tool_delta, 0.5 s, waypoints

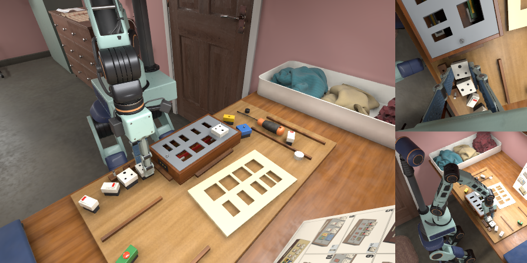R -154 438 422, 0 100 0, 61 0 -79, 39. Base. Camera 1278, -1 61 79, 100 1 0

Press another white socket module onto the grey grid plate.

R503500460500500505491 B500500500
